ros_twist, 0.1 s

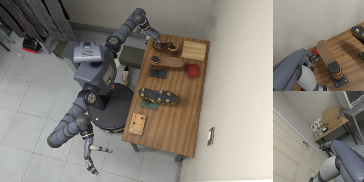R 394 -560 1300, 94 -19 -30, -22 -97 -6, 96, tips 15 -12 123, 21 106 124, 4 106 125, -13 107 122, -28 104 102. L 357 285 1100, 3 -26 -97, -99 -12 0, 54, tips 15 0 124, 15 -94 126, 6 -43 74, -10 -40 66, -22 -40 59. Base. Camera 646 -564 2378, -20 35 -92, 93 36 -7

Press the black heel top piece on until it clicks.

right_twist: {linear: {x: 0.000, y: 0.000, z: 0.000}, angular: {x: 0.00, y: 0.00, z: 0.00}}
right_gripper: {position: 0.096}
right_thumb: {thumb_x: 0.000, thumb_y: 0.000, thumb_z: 0.000}
right_index: {index_x: 0.000, index_y: 0.000, index_z: 0.000}
right_middle: {middle_x: 0.000, middle_y: 0.000, middle_z: 0.000}
right_ring: {ring_x: 0.000, ring_y: 0.000, ring_z: 0.000}
right_little: {little_x: 0.000, little_y: 0.000, little_z: 0.000}
left_twist: {linear: {x: -0.066, y: 0.092, z: 0.028}, angular: {x: 0.00, y: 0.00, z: 0.00}}
left_gripper: {position: 0.054}
left_thumb: {thumb_x: 0.000, thumb_y: 0.000, thumb_z: 0.000}
left_index: {index_x: 0.000, index_y: 0.000, index_z: 0.000}
left_middle: {middle_x: 0.000, middle_y: 0.000, middle_z: 0.000}
left_ring: {ring_x: 0.000, ring_y: 0.000, ring_z: 0.000}
left_little: {little_x: 0.008, little_y: 0.011, little_z: 0.012}
cmd_vel: {linear: {x: 0.000, y: 0.000}, angular: {z: 0.00}}
